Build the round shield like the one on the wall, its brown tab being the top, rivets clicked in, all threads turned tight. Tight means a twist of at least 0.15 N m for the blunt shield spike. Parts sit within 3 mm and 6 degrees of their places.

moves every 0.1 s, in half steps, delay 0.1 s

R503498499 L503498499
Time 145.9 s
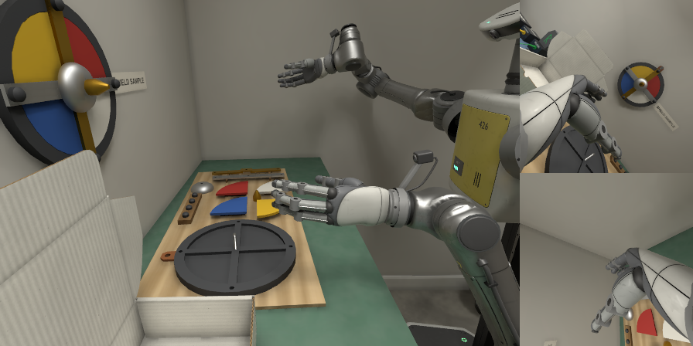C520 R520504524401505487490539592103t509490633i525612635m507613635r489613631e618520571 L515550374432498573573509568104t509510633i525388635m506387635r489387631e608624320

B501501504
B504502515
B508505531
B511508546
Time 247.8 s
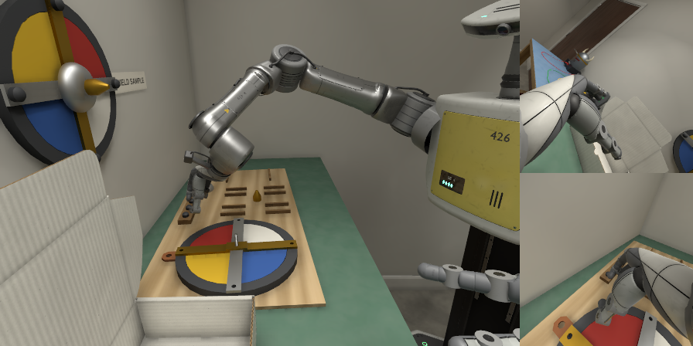C520 R448584423457590494471492595029t514519622i517582623m507547581r489543572e517501468 L536550300406498533533509594104t509510633i525388635m506387635r489387631e643624296

R521524433495532515500e490532407
R519538439493528514500
R517546446491524514500
R514546460492518510500
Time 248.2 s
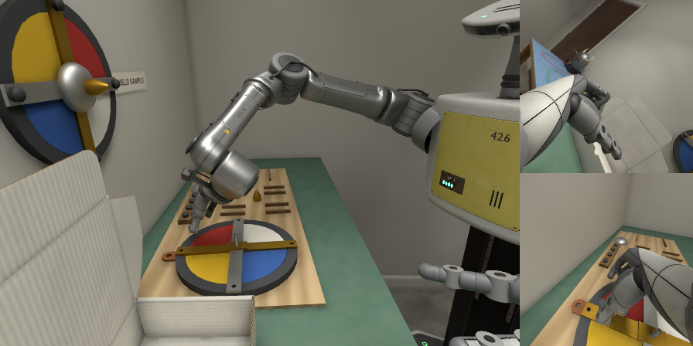C520 R452590409447585501493495600029t514519622i517582623m507547581r489543572e515507450 L536550300406498533533509594104t509510633i525388635m506387635r489387631e643624296

R510536476495514509500
R506520489496508505500
R503506499
hold
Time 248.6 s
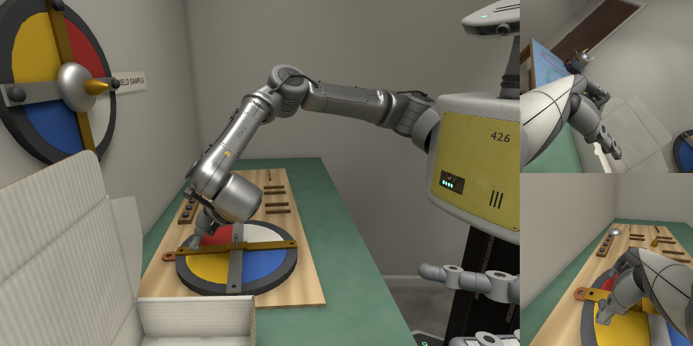C520 R453596404443582503502498600029t514519622i517582623m507547581r489543572e514514442 L536550300406498534533509594104t509510633i525388635m506387635r489387631e643624296

hold
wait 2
R501498504
hold
hold
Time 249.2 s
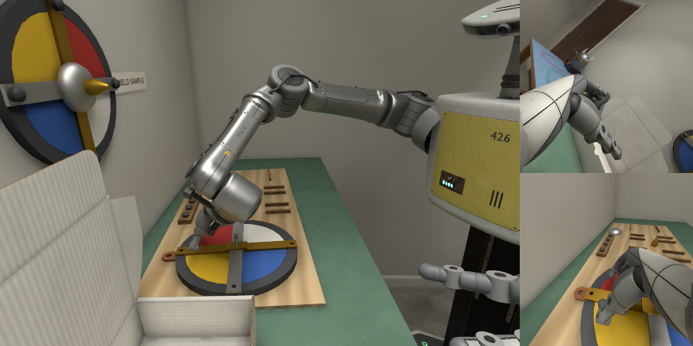C520 R453596404443582503502498600029t514519622i517582623m507547581r489543572e514514442 L536550300406498534533509594104t509510633i525388635m506387635r489387631e643624296

hold
R501516504
R501534504
R502542505
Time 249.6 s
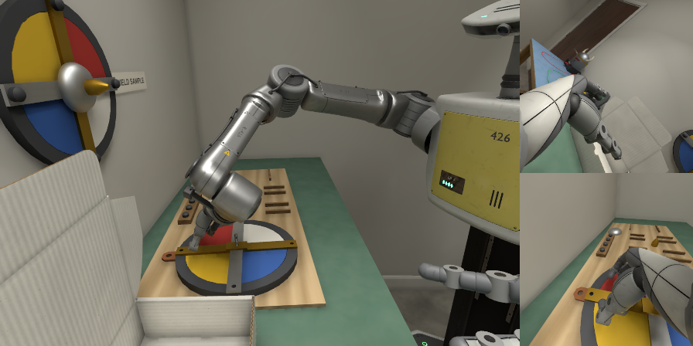C520 R453597404443582503502498600029t514519622i517582623m507547581r489543572e514515442 L536550300406498534533509594104t509510633i525388635m506387635r489387631e643624296

R503536503
R503522503
hold
hold
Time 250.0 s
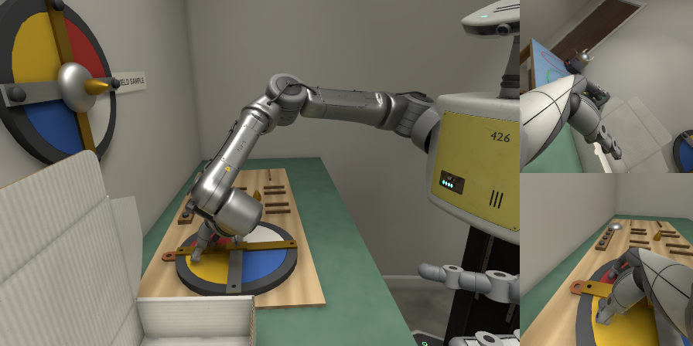C520 R453604405443582503502498600029t515520622i517582623m507547581r489543572e513519441 L536550300406498534533509594104t509510633i525388635m506387635r489387631e643624296

Rt500501500i500498500
Rt501505500i501495500
Rt501508500i501492500
Rt502511500i501490500
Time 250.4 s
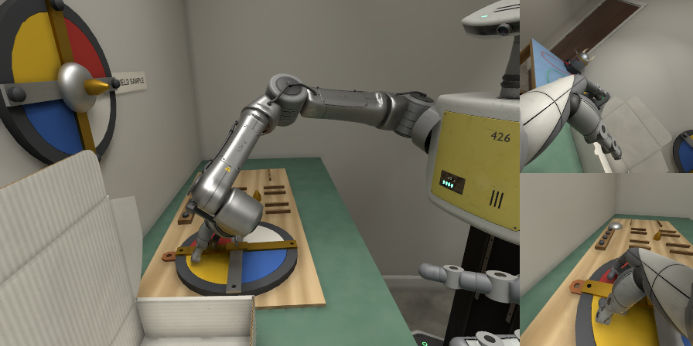C520 R453605405443582502502498600025t515522622i517579623m507547581r489543572e513520441 L536550300406498534533509594104t509510633i525388635m506387635r489387631e643624296

Rt500501500i500499500m500500499
Rt500503500i501496499m500500497r500500497
Rt500505499i501494498m500500496
Rt500505499r500500497
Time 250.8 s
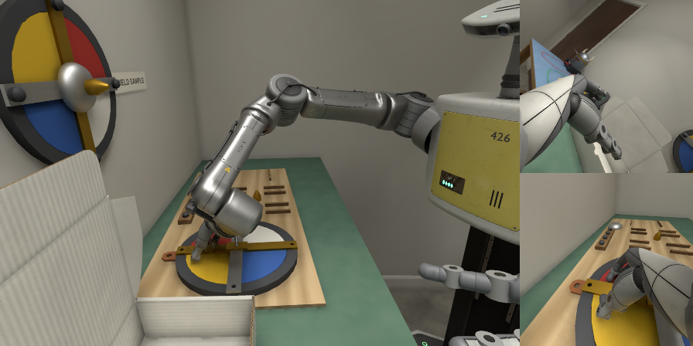C520 R453605405443582503502498600015t516528622i518573623m507547579r489543570e513520441 L536550300406498534533509594104t509510633i525388635m506387635r489387631e643624296

Rt500503500i500496500m500500497r500500497
Rt500501500i500498500m500500497r500500497
Rm500500497r500500497
Rt500503500m500500497r500501498
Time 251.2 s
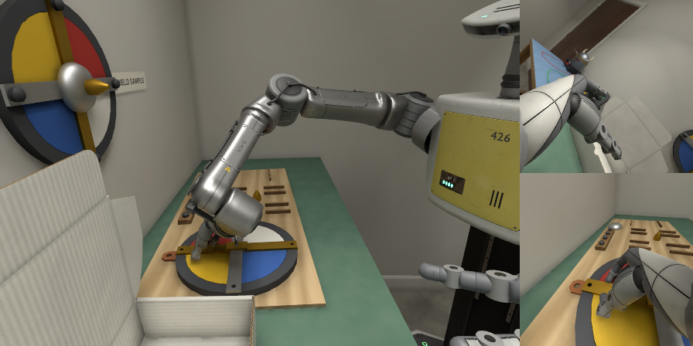C520 R453604405443582503502498600013t516529622i518570623m507547574r489544566e513520441 L536550300406498534533509594104t509510633i525388635m506387635r489387631e643624296

Rm500501498r500501498
Rt500504499i500497499m500501498
Rt500504499i500496499r500501498
Rt500503499i500497499r500501499
Rt500501500i500499500r500500501
Rt500499500i500501500m500500501r500499501
hold
Rt500499500i500501500
Rt500498500i500502500
Rt499496500i499504500
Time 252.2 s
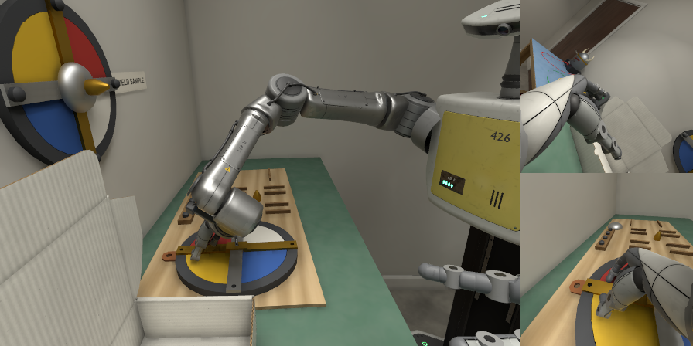C520 R453605405443582503502498600014t516529622i518571623m507548572r489544564e513520441 L536550300406498534533509594104t509510633i525388635m506387635r489387631e643624296

Rt499492500i499508500m500499502r500500502
Rt498491501i499506501m500499505r500499505
Rt499492501m500499506r500499505
R501496503m500500505r500500504
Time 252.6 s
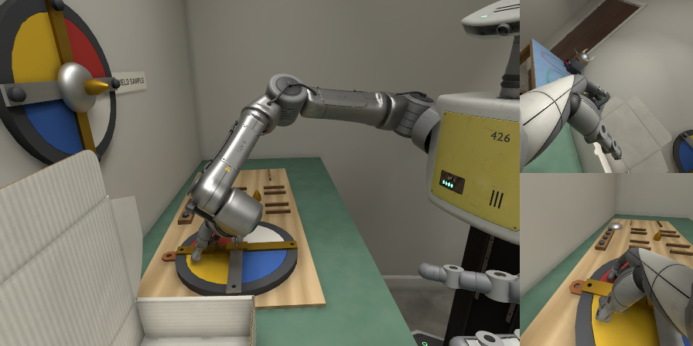C520 R453605405443582503502498600024t515523621i517579623m507547576r489544568e513520441 L536550300406498534533509594104t509510633i525388635m506387635r489387631e643624296

R501474503m500500503r500500503
R501450504t500500501i500498500m500500502
R497434514500492500500t501505500i501495500
R495432526501484498500
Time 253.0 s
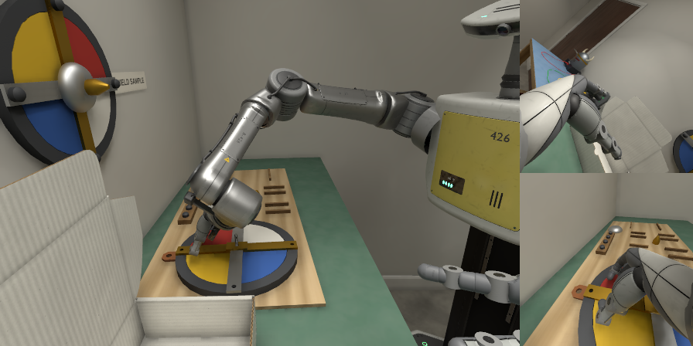C520 R453598405443582502501498600026t515519622i517578624m507547580r489543571e513516442 L536550300406498534533509594104t509510633i525388635m506387635r489387631e643624296

R491424544502474494500t501505500
R486422557503466492500t500500499
R482436574508466496500t500503499i500496499m500500499r500500499
R480460588514468503500t500501500i499500500m500501500r500500501
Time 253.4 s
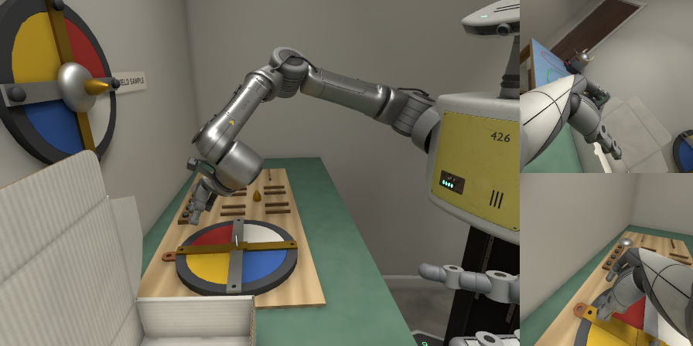C520 R450583414446584492481497598020t515524622i518574624m507547580r489543571e516503456 L536550300406498534533509594104t509510633i525388635m506387635r489387631e643624296

R477482596517468506500i499500500r500500501
R474492599517470506500t500502501i500502501m500500501r500500501
R476498593515472495500i500501500e519486572
R477498583513474481500r500500499
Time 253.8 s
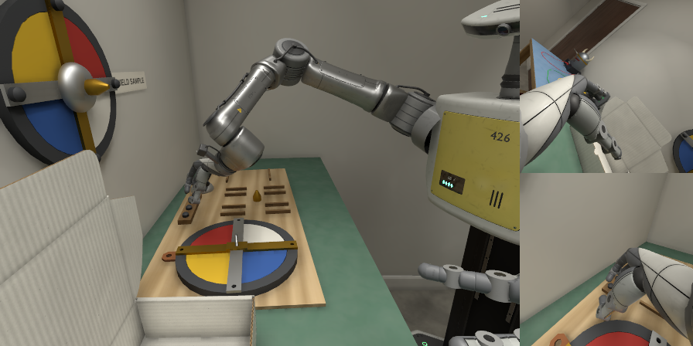C520 R445580433446584490460485590018t516526622i517574624m507547580r489543572e520497474 L536550300406498534533509594104t509510633i525388635m506387635r489387631e643624296

R478496575513476475500
R480500569511476474500
R482510564507476473500
R483520555503476473500
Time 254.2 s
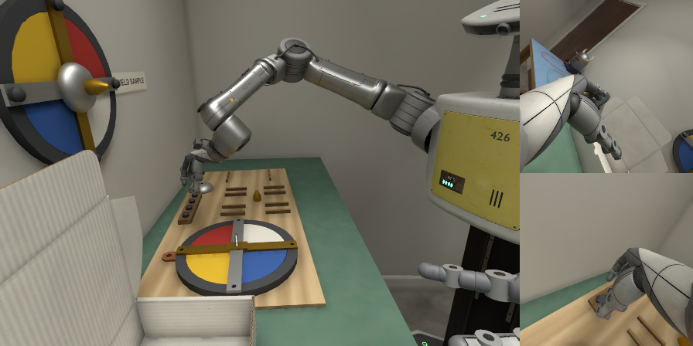C520 R441580448464593489442486580017t516527623i518574624m507547580r489543571e524495488 L536550300406498534533509594104t509510633i525388635m506387635r489387631e644624296

R487526542499480478500
R492526529498484482500
R497516514
hold
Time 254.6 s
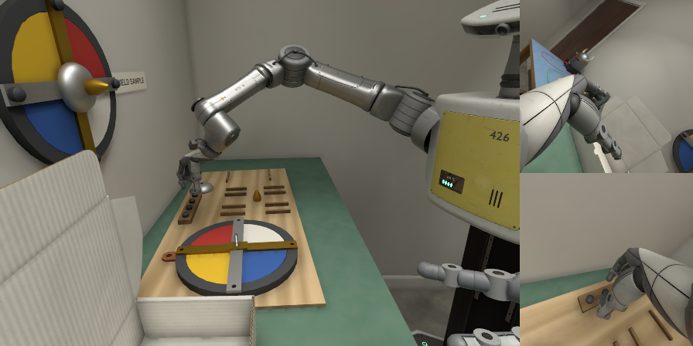C520 R439586456480597486431496572017t516527623i517575624m507547580r489543571e526499496 L536550300406498534533509594104t509510633i525388635m506387635r489387631e644624296

R502498501500500500500
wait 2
R503498499
hold
R503498497
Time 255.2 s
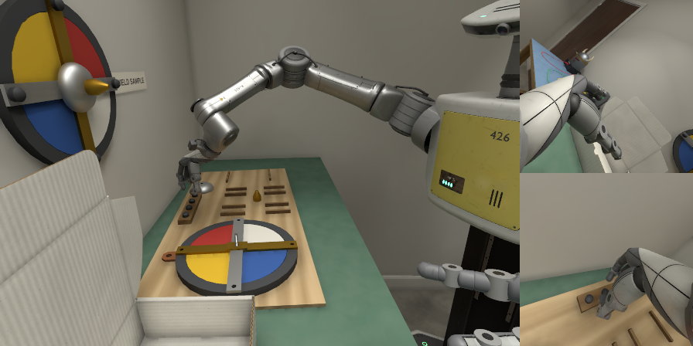C520 R439587456480597486430497572017t516527623i517575624m507547580r489543571e526500497 L536550300406498534533509594104t509510633i525388635m506387635r489387631e644624296

R505498498
R505498498
hold
hold
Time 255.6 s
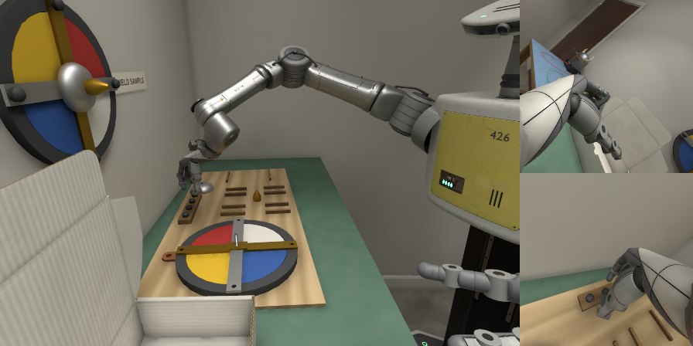C520 R439587456480597486430497572017t516527623i517575624m507547580r489543571e526500497 L536550300406498534533509594104t509510633i525388635m506387635r489387631e644624296

R495518496
R489538490
R485554488
R484554486500498500500
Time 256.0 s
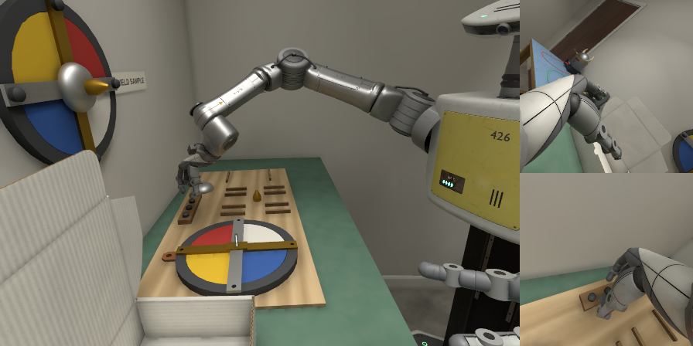C520 R438590455480597486430497572017t516527623i517575624m507547580r489543571e524502495 L536550300406498533533509594104t509510633i525388635m506387635r489387631e644624296

R490552492
R496546494
R501536498
R502530501
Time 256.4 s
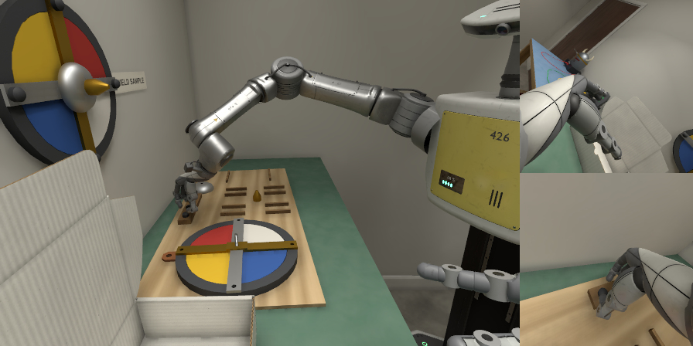C520 R435601453481597485430497571017t516527623i517575624m507547580r489543571e520509491 L536550300406498534533509594104t509510633i525388635m506387635r489387631e643624296

R502516501
hold
Rt500501500i500498500
Rt501504500i501495500
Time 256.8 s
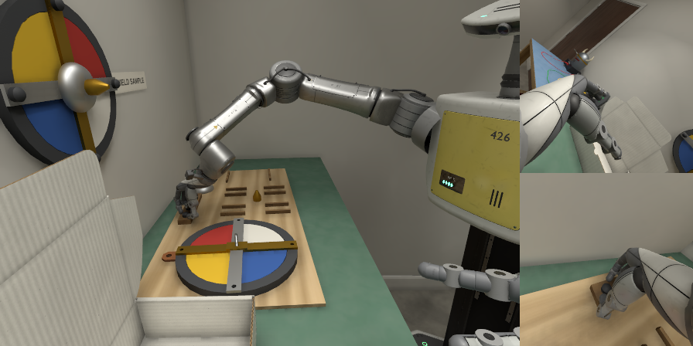C520 R435605452481597485430497571016t516528622i517574624m507547580r489543571e519511490 L536550300406498534533509594104t509510633i525388635m506387635r489387631e644624296

Rt501508500i501492500
Rt502511500i501490500
Rt500501500i500498499
Rt500502499i500497498m500500497r500500498
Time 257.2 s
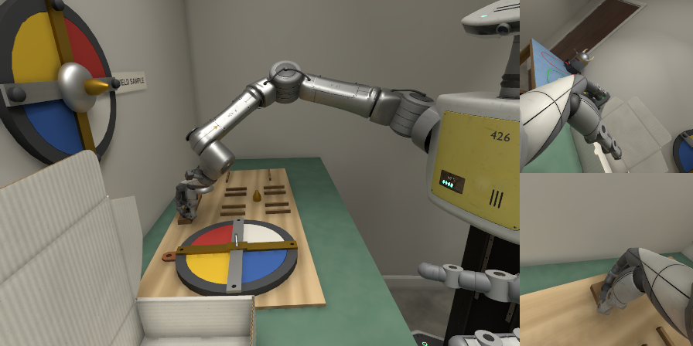C520 R435605452481597485430497571006t517534622i518567624m507547580r489543571e519511490 L536550300406498534533509594104t509510633i525388635m506387635r489387631e644624296

Rr500500497
Rt500503500i501496499m500500496r500500497
Rt500503500m500500497r500500497
Rt500503500m500500497r500500497
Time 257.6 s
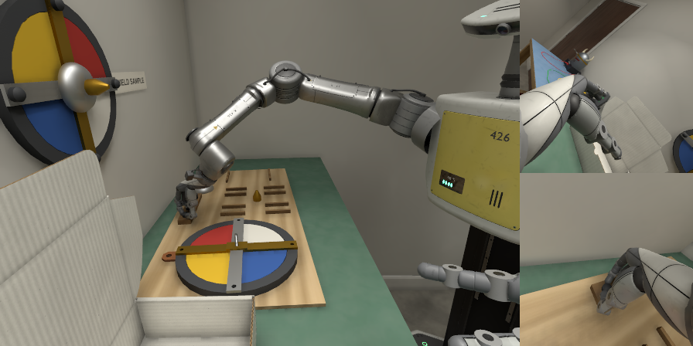C520 R435606452481597485430497571007t517534621i519567623m507547577r489543568e519511490 L536550300406498534533509594104t509510633i525388635m506387635r489387631e644624296

Rm500500497r500501497
R501498503m500500497
R501490503e500494494
R502482501m500501498r500501499
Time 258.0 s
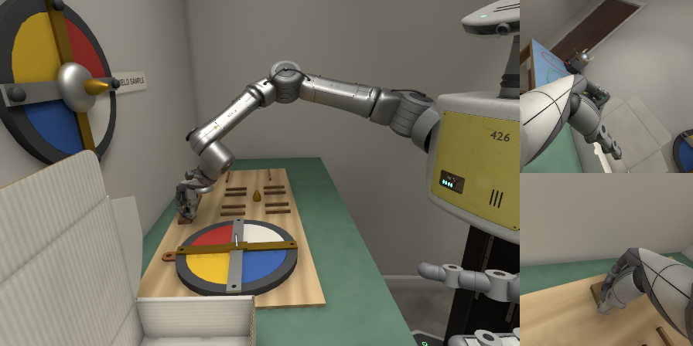C520 R435605452481597485430497571007t517534622i519567623m507547573r489544565e519511490 L536550300406498534533509594104t509510633i525388635m506387635r489387631e644624296

R503476499
R502472501
R502466501
R503460497
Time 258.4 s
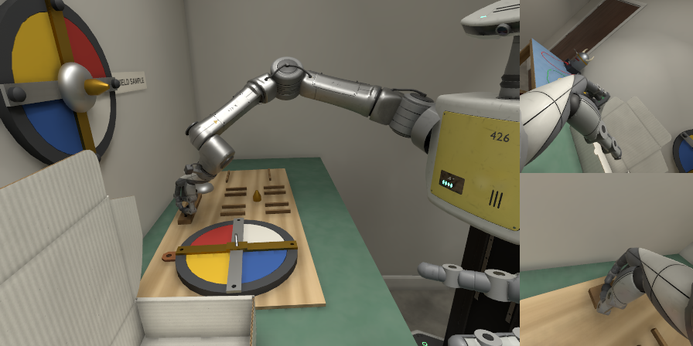C520 R435601453481597485430497571007t517534622i519567623m507548571r489545564e520508490 L536550300406498534533509594104t509510633i525388635m506387635r489387631e643624296

R505456479
R510456455
R516472425
R520488407
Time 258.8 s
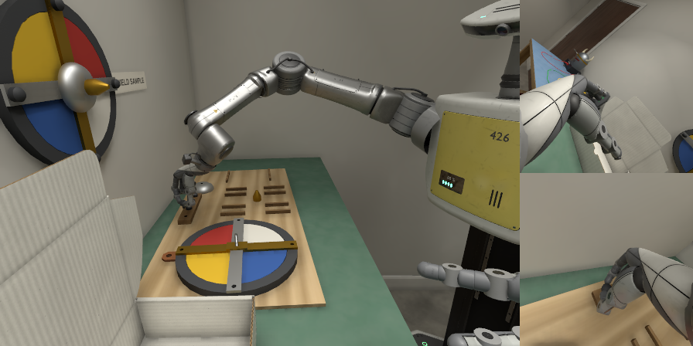C520 R436593446481597485430497571007t517534622i519567623m507548571r489545564e521504489 L536550300406498533533509594104t509510633i525388635m506387635r489387631e643624296

R521498399
R521498397e481502421
R521498397e484502418
R521498399
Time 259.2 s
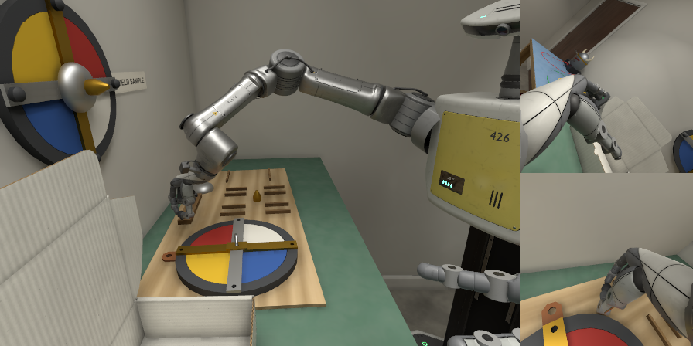C520 R440592426481597486430497571007t517534622i519567623m507548571r489545564e517504476 L536550300406498533533509594104t509510633i525388635m506387635r489387631e643624296

R519502405
R517508415
R514522441
R509534469
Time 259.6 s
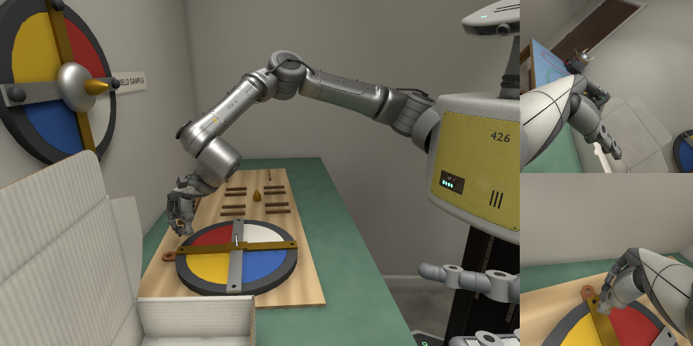C520 R444593406481597486430497571007t517534622i519567623m507548571r489545564e515505461 L536550300406498533533509594104t509510633i525388635m506387635r489387631e643624296

R505528491
hold
hold
R501496503
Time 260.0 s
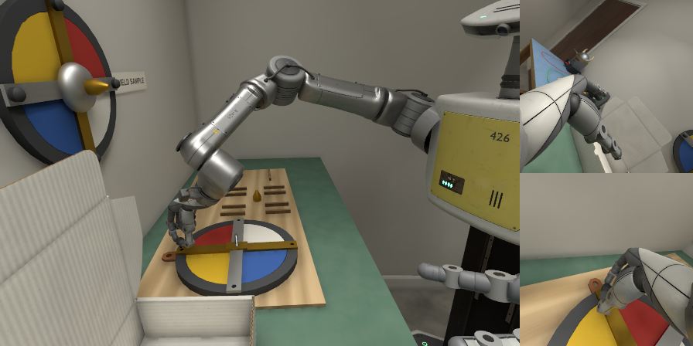C520 R444598404481597486430497571007t517534622i519567623m507548571r489545564e514508456 L536550300406498534533509594104t509510633i525388635m506387635r489387631e643624296

hold
R501502504
R500504506499502502500
R500504506
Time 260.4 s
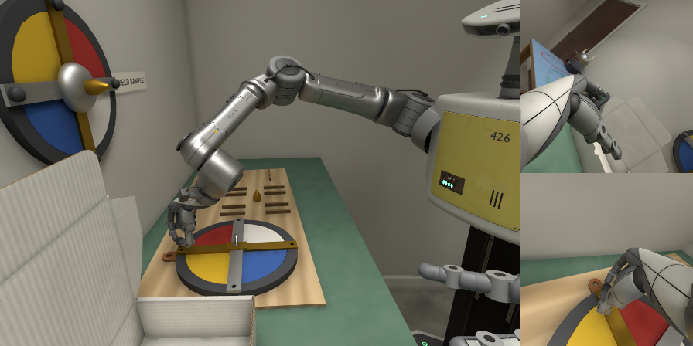C520 R444598404481597486430497571007t517534622i519567623m507548571r489545564e514508457 L536550300406498534533509594104t509510633i525388635m506387635r489387631e643624296

R501502503
hold
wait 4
R501498504
hold
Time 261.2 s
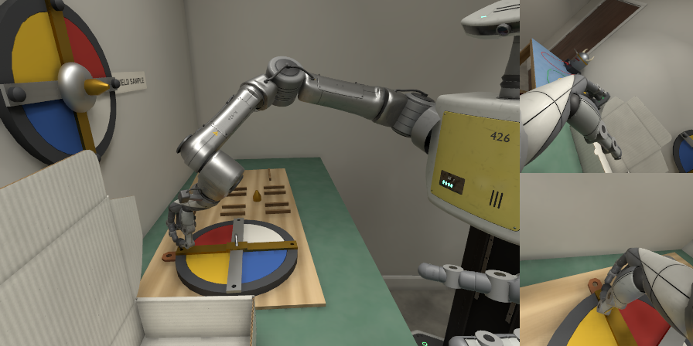C520 R444599404480597486430496572007t517534622i519567623m507548571r489545564e514509456 L536550300406498534533509594104t509510633i525388635m506387635r489387631e643624296

hold
R503498503
Rt501504499i500497500
hold
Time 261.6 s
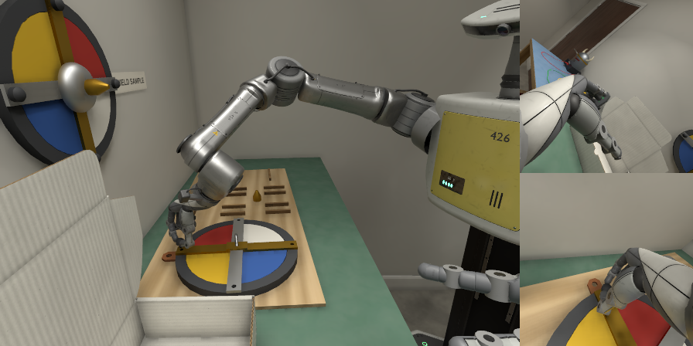C520 R444599405480597486430496572007t517534622i519567623m507548571r489545564e514509457 L536550300406498534533509594104t509510633i525388635m506387635r489387631e643624296

R502500501
R503502499498498499500
R504504499
R504504501
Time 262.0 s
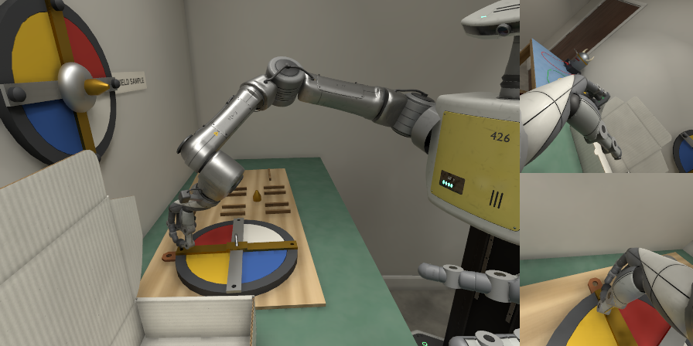C520 R444600404480597485430497571007t517534622i518567624m507548571r489545564e514509457 L536550300406498534533509594104t509510633i525388635m506387635r489387631e643624296

R503506503
R501506503
hold
hold
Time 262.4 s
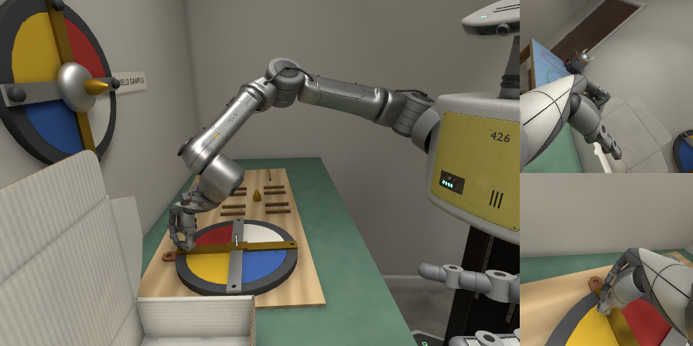C520 R444601404480597485430497571007t517534622i518567624m507548571r489545564e514510457 L536550300406498534533509594104t509510633i525388635m506387635r489387631e643624296

hold
hold
hold
R502502501i501495498
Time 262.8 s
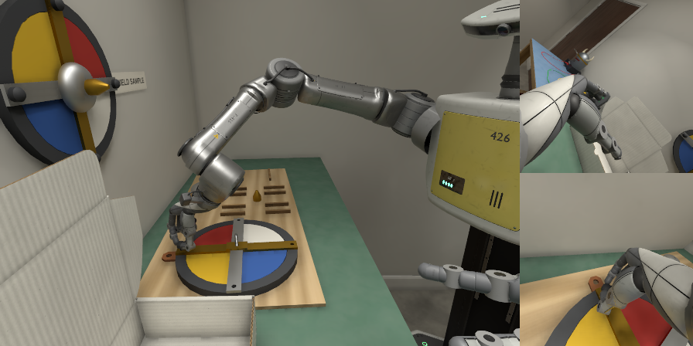C520 R444601404480597485430497571007t517534622i518567624m507548571r489545564e514510457 L536550300406498534533509594104t509510633i525388635m506387635r489387631e643624296

R502504501
R501506503
R501506503
hold
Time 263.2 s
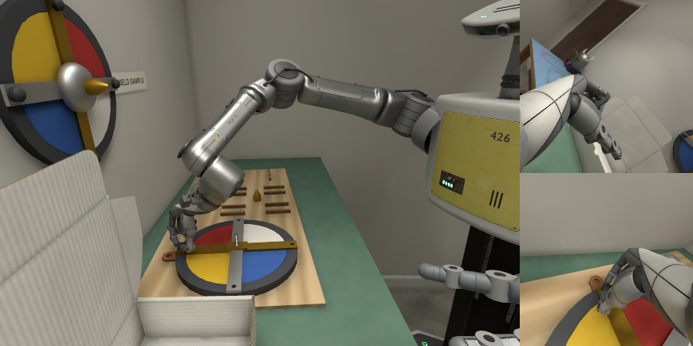C520 R444602404480597485430497571007t517534622i519567624m507548571r489545564e513510457 L536550300406498534533509594104t509510633i525388635m506387635r489387631e643624296

hold
hold
Rt500502499i500498499
Rt500501500i500499500
Rt500499500i500501500
